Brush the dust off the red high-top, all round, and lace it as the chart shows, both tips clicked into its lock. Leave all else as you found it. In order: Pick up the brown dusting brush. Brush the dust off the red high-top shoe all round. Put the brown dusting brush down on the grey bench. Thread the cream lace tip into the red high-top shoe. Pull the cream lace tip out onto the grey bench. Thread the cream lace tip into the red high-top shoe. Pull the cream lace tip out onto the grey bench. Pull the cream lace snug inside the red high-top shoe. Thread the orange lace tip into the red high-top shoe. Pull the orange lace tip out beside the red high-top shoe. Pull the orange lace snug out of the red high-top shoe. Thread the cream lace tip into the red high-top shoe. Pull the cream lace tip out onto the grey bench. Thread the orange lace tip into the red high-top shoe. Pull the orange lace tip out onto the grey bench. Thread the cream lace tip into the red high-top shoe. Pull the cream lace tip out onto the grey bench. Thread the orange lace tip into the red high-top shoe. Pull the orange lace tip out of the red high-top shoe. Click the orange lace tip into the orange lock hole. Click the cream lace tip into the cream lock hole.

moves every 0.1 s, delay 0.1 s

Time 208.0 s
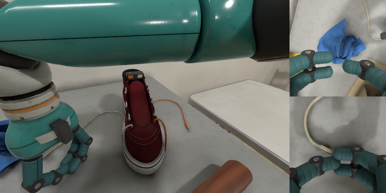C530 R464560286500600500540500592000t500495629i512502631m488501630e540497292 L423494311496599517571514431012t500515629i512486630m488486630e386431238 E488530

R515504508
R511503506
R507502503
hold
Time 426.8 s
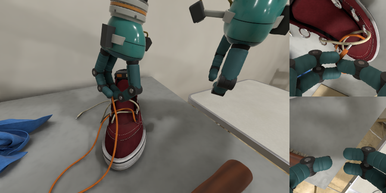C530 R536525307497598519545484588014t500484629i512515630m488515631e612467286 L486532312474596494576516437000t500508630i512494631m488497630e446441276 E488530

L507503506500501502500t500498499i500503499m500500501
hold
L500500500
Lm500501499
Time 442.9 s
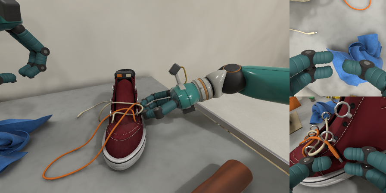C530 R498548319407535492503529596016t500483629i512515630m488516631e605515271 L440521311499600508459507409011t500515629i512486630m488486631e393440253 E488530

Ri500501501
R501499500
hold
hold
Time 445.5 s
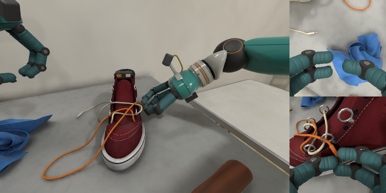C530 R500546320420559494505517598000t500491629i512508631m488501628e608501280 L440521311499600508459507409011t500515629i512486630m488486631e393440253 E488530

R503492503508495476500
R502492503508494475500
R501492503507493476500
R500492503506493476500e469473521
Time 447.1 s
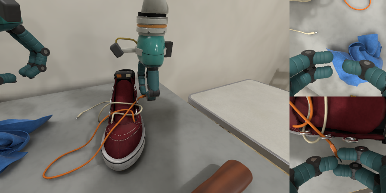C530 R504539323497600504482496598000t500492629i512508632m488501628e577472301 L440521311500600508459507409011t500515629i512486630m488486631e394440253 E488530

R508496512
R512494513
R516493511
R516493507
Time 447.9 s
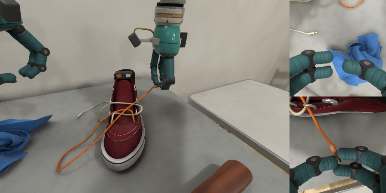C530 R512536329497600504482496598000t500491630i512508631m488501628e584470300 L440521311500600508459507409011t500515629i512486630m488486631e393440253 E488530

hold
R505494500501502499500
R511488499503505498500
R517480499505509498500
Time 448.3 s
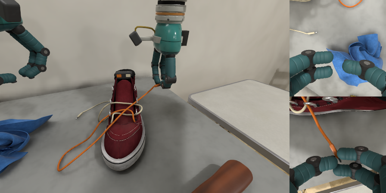C530 R513535329497600504483495598000t500491630i512507631m488501628e584469300 L440521311500600508459507409011t500515629i512486630m488486631e393440253 E488530

R523475498506511497500
R526471498507512497500
R527470498508513497500e521477492
R527470498508513498500
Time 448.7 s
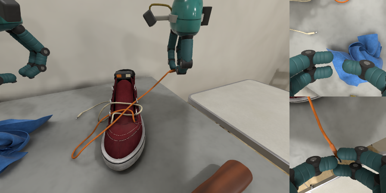C530 R523523328503599515500485599000t500491630i512507631m488501628e592463297 L440521311500600508459507409011t500515629i512486630m488486631e393440253 E488530

R526471498507512498500
R526470498508512498500
R526471498508512498500
R526471498508512499500
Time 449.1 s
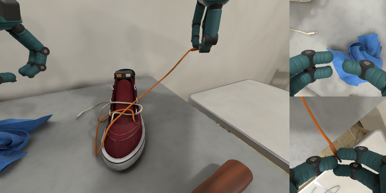C530 R533511328509597524515475596000t500491630i512507631m488501628e600454293 L440521311500600508459507409011t500515629i512486630m488486631e393440253 E488530

R526471498509512499500
R526471498509512499500
R526471498509512499500
R526471498509511500500
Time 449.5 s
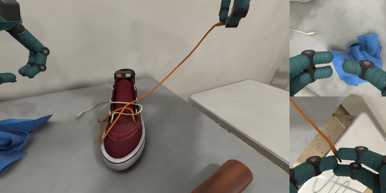C530 R546497327516592536533461586000t500491630i512507631m488501628e608448287 L440521311500600508459507409011t500515629i512486630m488486631e393440253 E488530

R525472498509510500500
R521478498507509500500
R514485499505506500500e508491490
R507492500502503500500
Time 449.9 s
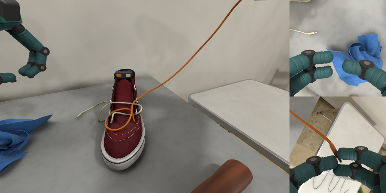C530 R556487327521587544545452575000t500491630i512507631m488501628e615443280 L440521311500600508459507409011t500515629i512486630m488486631e393440253 E488530

hold
hold
hold
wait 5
R502498500
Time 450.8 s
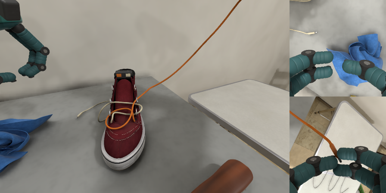C530 R557485327522587544546451574000t500491630i512507631m488501628e616441279 L440521311499600508459507409011t500515629i512486630m488486631e393440253 E488530

R506495500
R510491501
R513488502
R515487502
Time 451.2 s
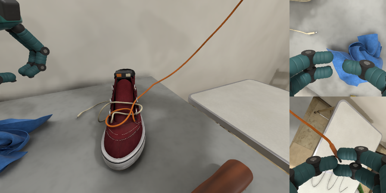C530 R560483327522587544546451574000t500491630i512507631m488501628e617441277 L440521311500600508459507409011t500515629i512486630m488486631e393440253 E488530

R516487502
R515488502
R513489502
R511491502501500500500
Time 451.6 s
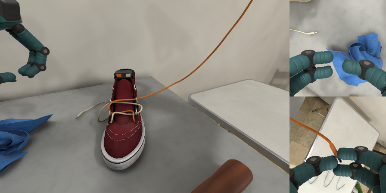C530 R566478328522587544546451574000t500491630i512507631m488501628e621439272 L440521311500600508459507409011t500515629i512486630m488486631e393440253 E488530

R509492501
R508493501
R507493501
R506495501
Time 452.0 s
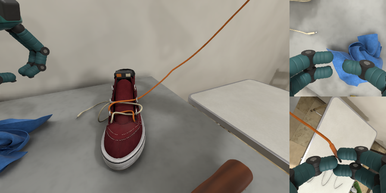C530 R570474328522587545546450574000t500491630i512507631m488501628e623438269 L440521311500600508459507409011t500515629i512486630m488486631e393440253 E488530

R504497501
hold
hold
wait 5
R501499500
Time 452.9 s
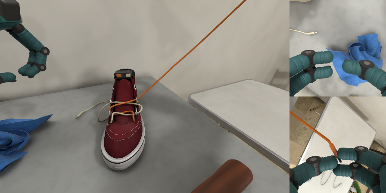C530 R572473329522587545546450574000t500491630i512507631m488501628e624438268 L440521311499600508459507409011t500515629i512486630m488486631e393440253 E488530

R502498500
R504496500
R505496500
R505496501
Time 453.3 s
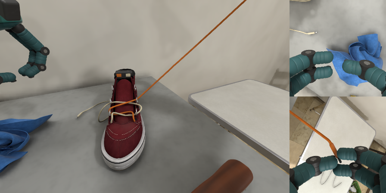C530 R573472329522587545546450574000t500491630i512507631m488501628e624438268 L440521311500600508459507409011t500515629i512486630m488486631e393440253 E488530

R504496501
R504496501
R505496500
R505496500
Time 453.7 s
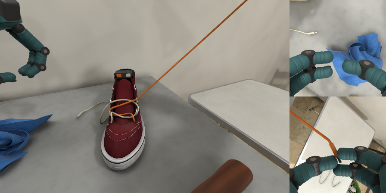C530 R575470329522587545546450574000t500491630i512507631m488501628e625438267 L440521311500600508459507409011t500515629i512486630m488486631e393440253 E488530

R504496501
R504496501
R505496501
R504496500
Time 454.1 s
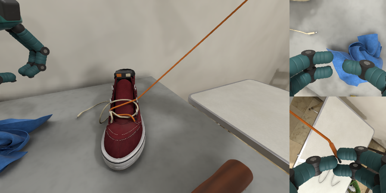C530 R576469329522587545546450574000t500491630i512507631m488501628e626437266 L440521311500600508459507409011t500515629i512486630m488486631e393440253 E488530

R499500500
R498502500
hold
hold
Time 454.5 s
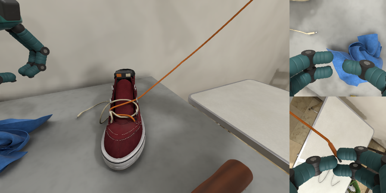C530 R577468329522587545546450574000t500491630i512507631m488501628e626437266 L440521311500600508459507409011t500515629i512486630m488486631e393440253 E488530

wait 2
R491499495498500503500
R480498490495499506500
R466496484492499509500
R456495479490499512500
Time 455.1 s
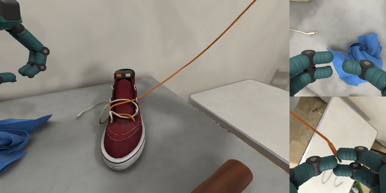C530 R573468327518589542547455575000t500491630i512507631m488501628e625437267 L440521311499600508459507409011t500515629i512486630m488486631e393440253 E488530

R451495477489499514500
R451496477489499514500
R453500477489499512500e481496517
R455507478489500509500e481498517
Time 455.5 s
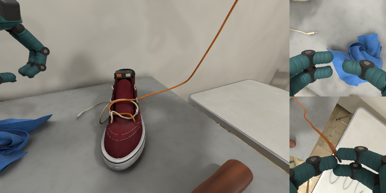C530 R552466317500596528553476581000t500491630i512507631m488501628e618436275 L440521311499600508459507409011t500515629i512486630m488486631e393440253 E488530

R460520480489502505500
R465533482489503500500
R467542483489503497500
R469543484490502496500
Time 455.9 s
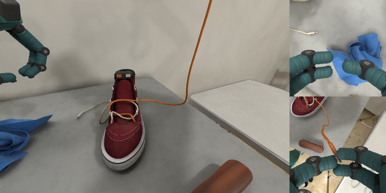C530 R535474308494599513556493582000t500491630i512507631m488501628e608437283 L440521311499600508459507409011t500515629i512486630m488486631e393440253 E488530

R477545483491498496500
R486547483491493497500
R496550483492486499500
R504553483493480500500e505526503
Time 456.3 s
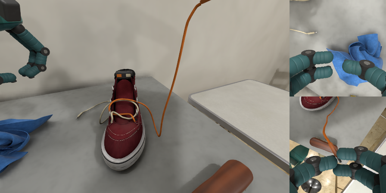C530 R525493301500600498554501584000t500491630i512507631m488501628e599445292 L440521311499600508459507409011t500515629i512486630m488486631e394440253 E488530

R509552484493477501500e509525500
R511550486493474502500
R513546495495467503500
R516540504498460505500
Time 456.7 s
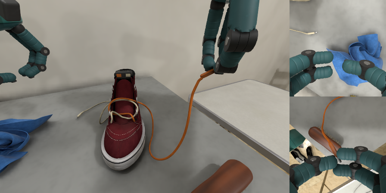C530 R527513294501599489528510595000t500491630i512507631m488501628e602457293 L440521311500600508459507409011t500515629i512486630m488486631e393440253 E488530

R519537510499453506500
R520534514499450507500
R520534516500448507500
R517534517501449506500
